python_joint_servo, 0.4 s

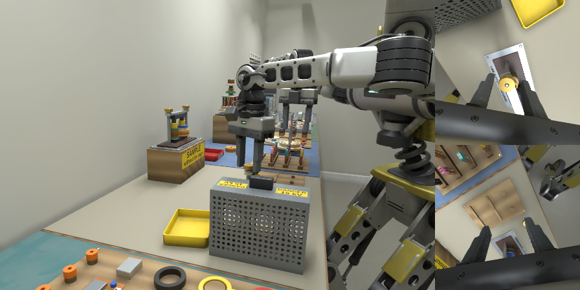R joints 106 47 -85 134 -70 94 -135, 285 -139 195, 0 0 -100, -68 73 0, 58. L joints 101 16 -101 75 103 -85 -96, 509 55 133, 0 0 -100, 46 -89 0, 44. Torso joints 319. Base. Camera 739 704 335, -22 -95 -22, -98 22 2
right.servo_j([1.851, 0.821, -1.480, 2.344, -1.227, 1.642, -2.349])
right.gripper.move(0.058)
left.servo_j([1.761, 0.282, -1.771, 1.306, 1.789, -1.476, -1.669])
left.gripper.move(0.044)
torso.move(0.319)
base.move(0.000, 0.000, 0.000)

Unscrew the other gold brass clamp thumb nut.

right.servo_j([1.852, 0.821, -1.479, 2.343, -1.226, 1.643, -2.350])
left.servo_j([1.749, 0.282, -1.749, 1.303, 1.775, -1.492, -2.197])
left.gripper.move(0.004)
